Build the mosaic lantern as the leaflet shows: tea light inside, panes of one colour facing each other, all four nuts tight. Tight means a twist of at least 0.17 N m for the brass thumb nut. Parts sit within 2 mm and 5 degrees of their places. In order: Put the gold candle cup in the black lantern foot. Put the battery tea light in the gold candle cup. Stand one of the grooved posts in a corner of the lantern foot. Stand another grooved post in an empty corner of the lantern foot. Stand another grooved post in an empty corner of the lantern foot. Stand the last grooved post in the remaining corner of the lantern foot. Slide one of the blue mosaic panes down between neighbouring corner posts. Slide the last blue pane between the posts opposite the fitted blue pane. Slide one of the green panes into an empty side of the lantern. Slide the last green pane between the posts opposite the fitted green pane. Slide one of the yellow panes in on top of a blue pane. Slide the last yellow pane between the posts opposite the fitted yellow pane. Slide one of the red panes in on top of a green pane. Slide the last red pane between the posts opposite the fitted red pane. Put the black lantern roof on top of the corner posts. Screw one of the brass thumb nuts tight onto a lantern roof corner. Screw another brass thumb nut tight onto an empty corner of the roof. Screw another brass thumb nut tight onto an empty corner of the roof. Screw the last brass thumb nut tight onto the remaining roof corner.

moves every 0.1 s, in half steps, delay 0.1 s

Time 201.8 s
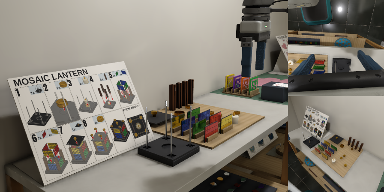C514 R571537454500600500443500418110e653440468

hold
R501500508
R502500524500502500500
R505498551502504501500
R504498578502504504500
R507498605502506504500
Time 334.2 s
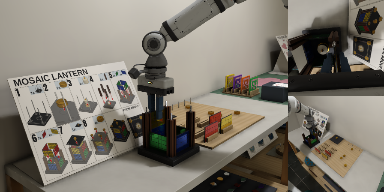C514 R509578491500600500427500568018e590476480

R500474500
R504452501
R510438503
R528436509
R554450515
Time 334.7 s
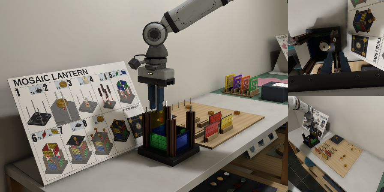C514 R510567491500600500427500568018e595470480

R584472525
R606494532
R620510537
R626516539
R624518545
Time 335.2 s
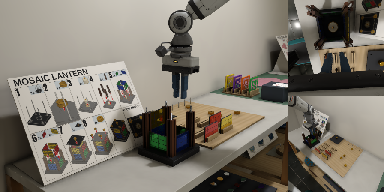C514 R535564499500600500427500568018e614455482

R619520554
R610524567
R600528577
R586536576
R569546569
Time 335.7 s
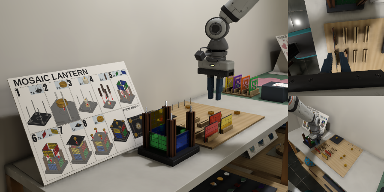C514 R564570515500600499427500568018e627449488

R546554549
R527554530
R513544512
R503530502
R500516500
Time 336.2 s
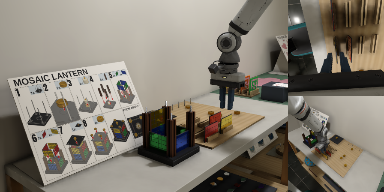C514 R573582524500600500427500568018e624452494

hold
hold
hold
R500506500
R500518500
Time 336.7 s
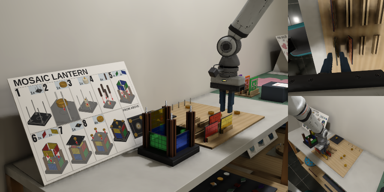C514 R573585524500600500427500568018e622453495

R502532501
R502542501
R500538500
R500530500
R500516500
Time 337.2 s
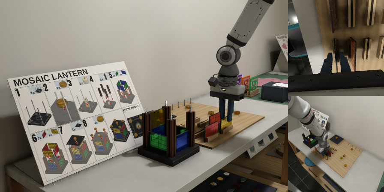C514 R573593524500600500427500568018e617457499

R501508498
hold
hold
R500500500500500500482
hold
hold
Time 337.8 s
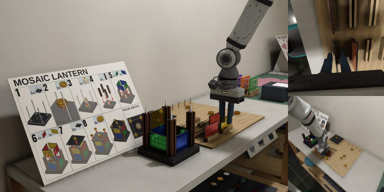C514 R573595524500600500427500568017e616458499

hold
hold
hold
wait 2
R502488501
R500472500
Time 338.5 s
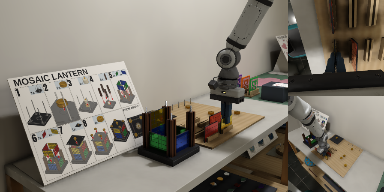C514 R573594524500600500427500568003e616457499

R500450497
R496434492
R491422476
R482418454
R471424429
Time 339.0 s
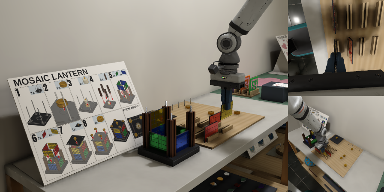C514 R572579520500600500427500568003e624451493

R462432410
R451440401
R440444400
R424448408
R412450417
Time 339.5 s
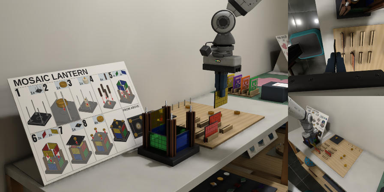C514 R557561495500600501427500568003e629447478

R401454426
R396458432
R401468439
R412480447
R434500461
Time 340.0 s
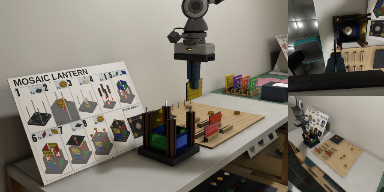C514 R532551478501600500427501568003e615453473

R456516472
R478524486
R494522495
R500514500
hold
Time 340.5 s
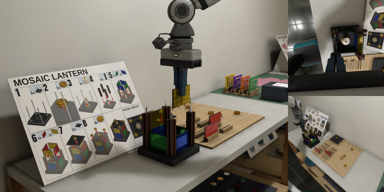C514 R526556474500600500427500568003e609457471

hold
hold
R502506501
R499514502
R499524502
R500530500
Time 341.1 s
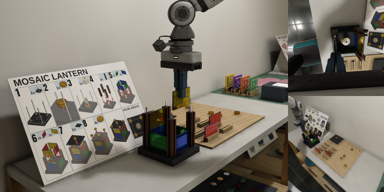C514 R526558475500600500427500568003e608458472

R503528500
R500520500
R500512500
R500506500
R500502500
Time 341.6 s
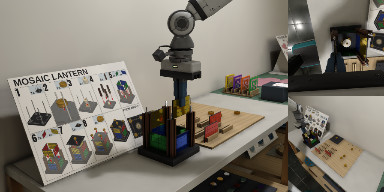C514 R526564475500600500427500568003e606459472

hold
hold
hold
R502512501
R502526501
R500542500
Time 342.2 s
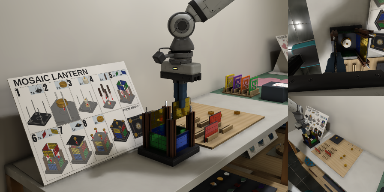C514 R526566475500600500427500568003e605460472

R500550500
R501548498
R500534500
R501520498
R500510500
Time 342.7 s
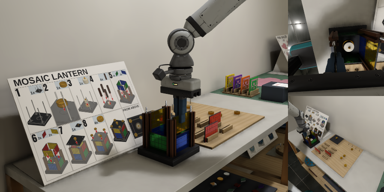C514 R526577475500600500427500568003e601464472

hold
R502500501
hold
hold
R500500500500500500515
hold
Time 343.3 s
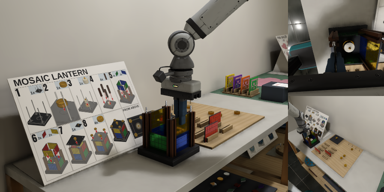C514 R526577475500600500427500568003e600464472

hold
hold
hold
hold
R500488500
R500476500
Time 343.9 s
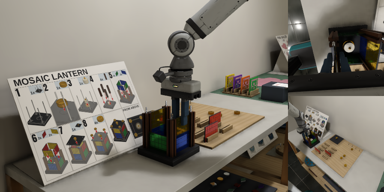C514 R526577475500600500427500568018e601464472

R500454500
R502438501
R508430509
R520436520
R539458539
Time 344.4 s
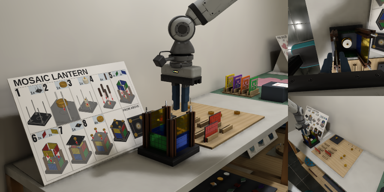C514 R527563476500600500427500568018e608458472

R554484558
R569510574
R580528584
R581538582
R574544578
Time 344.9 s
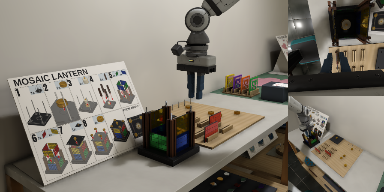C514 R544564493500600500427500568018e619452480

R557554560
R541564543
R523566522
R511562508
R502546501
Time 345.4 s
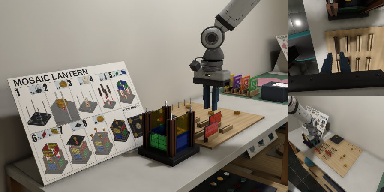C514 R555579505500600500427500568018e616454486

R500530500
R500514500
hold
hold
hold
R500508500
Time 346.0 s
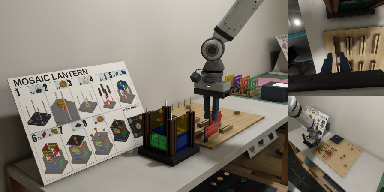C514 R555585505500600500427500568018e613456486

R500518500
R500532500
R501540498
R501538498
R500528500
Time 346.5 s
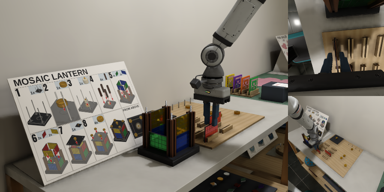C514 R555592505500600500427500568018e608460488

R500516500
hold
R500502500
R500500500500500500482
hold
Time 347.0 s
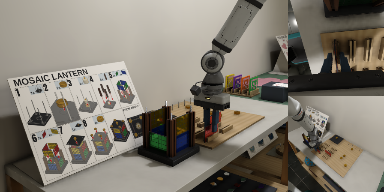C514 R555595505500600500427500568018e607461488

hold
hold
hold
hold
R500488500
R500472500
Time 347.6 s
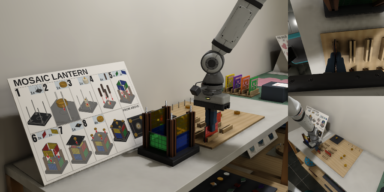C514 R555595505500600500427500568003e607461488

R500450500
R500430500
R500410500
R500398500
R500394500500500500500
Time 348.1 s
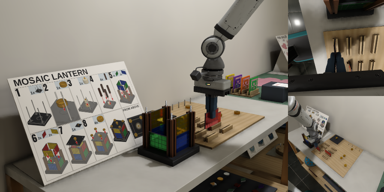C514 R555578505500600500427500568003e619452485

R498396499500498500500
R490408493500488500500
R478424483500476500500
R455448469500458500500
R437468458500438500500
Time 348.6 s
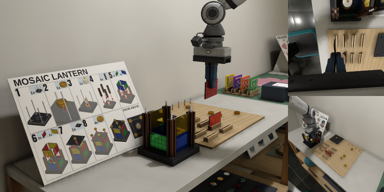C514 R552554502499600500419500559003e628447480

R422488447501422498500
R415500440500414500500
R411504436498410499500
R409504438498408499500
R411506439500410500500
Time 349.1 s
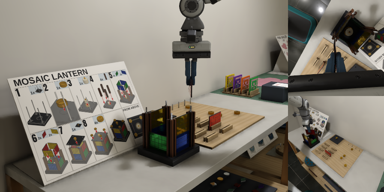C514 R531552488501600500401501489003e612456476

R417508441499414502500
R431512449499426502500
R444516461500442500500
R465516477500464500500
R482514487500482500500
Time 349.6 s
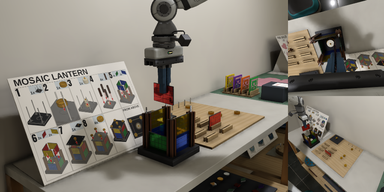C514 R513554476501600500426501433003e600465472

R495508496499492502500
R498502499
hold
hold
R503506500
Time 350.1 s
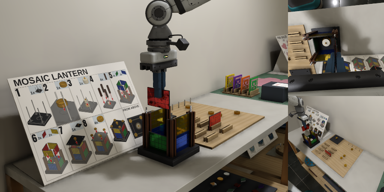C514 R511556474501600500432500427003e598467471

R501514498
R500524500
R500530500
R500526500
R500518500
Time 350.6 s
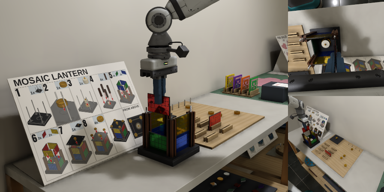C514 R511562474501600500432500427003e596468471

R500512500
hold
R500502500
hold
hold
R503512500
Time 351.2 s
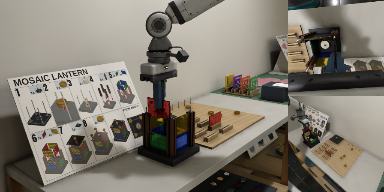C514 R511564474501600500432500427003e595469471

R503526500
R500542500
R500552500
R500546500
R500534500
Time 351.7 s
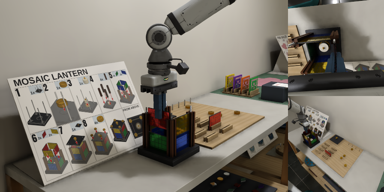C514 R511574474501600500432500427003e592472472

R500520500
R500510500
R500504500
hold
hold
R500500500500502500515
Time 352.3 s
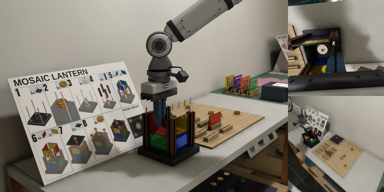C514 R511577474501600500432500427003e591474472

hold
R503500500500500500500
hold
R500498500
hold
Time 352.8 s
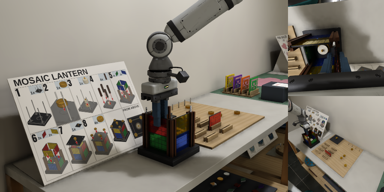C514 R511577474501600500432500427018e591473471

hold
hold
R500488500
R500474500
R503454502500502500500
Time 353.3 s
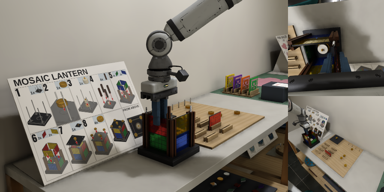C514 R511575474500600500432500427018e592473472

R508440506500506500500
R519440522500516500500
R534454538500528500500
R556482562500546500500
R573504579500560500500
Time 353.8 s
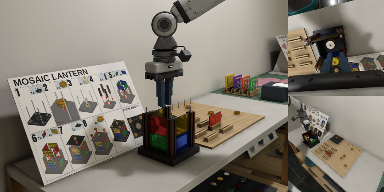C514 R518563482500600500418500443018e601464475

R583520589500570500500
R587526594500572500500
R588530596500574500500
R589530598500574500500
R587530597500574500500
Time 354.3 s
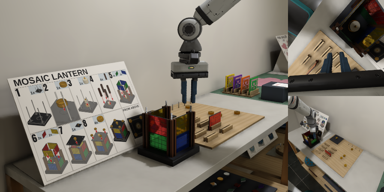C514 R541570506499600499400499505018e612457485

R588530596501574498500
R585532590501570498500
R578536586501564498500
R563538569501552498500
R546538549503538500500
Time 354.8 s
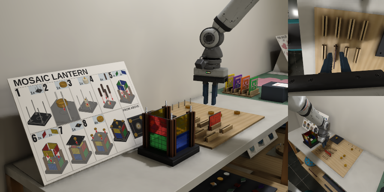C514 R561579528500600499420500560018e619455497

R525534526502522501500
R510524513500510500500
R502514504
hold
hold
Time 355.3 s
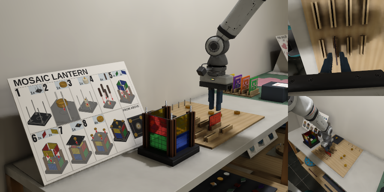C514 R565585532500600500427500568018e617457500

hold
R500506500
R500516500
R500530497
R498540499
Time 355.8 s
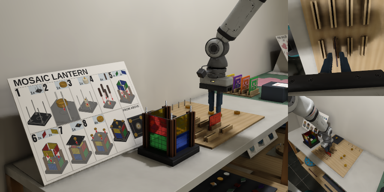C514 R565588532500600500427500568018e616459501

R498538499
R500528500
R501516498
R500508500
hold
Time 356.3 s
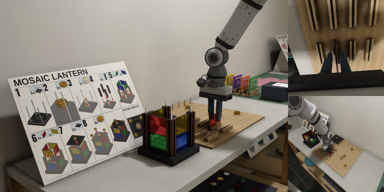C514 R565595532500600500427500568018e612462503

hold
R500498500500500500482
hold
hold
hold
hold
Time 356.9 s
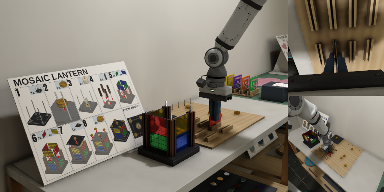C514 R564595532500600500427500568004e612462503

hold
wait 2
R500488500
R500476500
R500454497502498501500
R496438495500494500500
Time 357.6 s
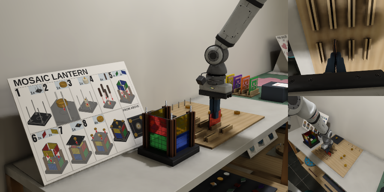C514 R564590532500600500427500568003e615459501

R486426485500484500500
R474424471500468500500
R459430452500448500500
R444438438500432500500
R434448428500422497500
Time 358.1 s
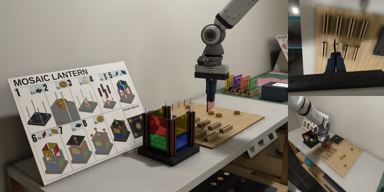C514 R556571522499600500407499538003e620453492

R430452423498416499500
R428452422500412500500
R428452422500412500500
R430454423500414500500
R433460425498420499500
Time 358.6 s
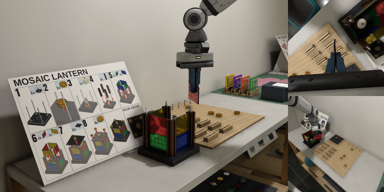C514 R537559502500600500408500461003e615454483

R447472438498432499500
R459486452500448500500
R474498471499468502500
R485504486499484502500
R495504496500494500500
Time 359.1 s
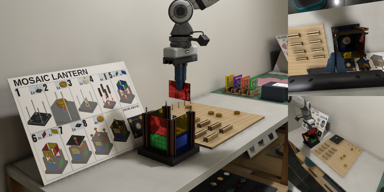C514 R528556492500600500431500428003e610457479

R498502499500498500500
hold
hold
R502506501
R502514501
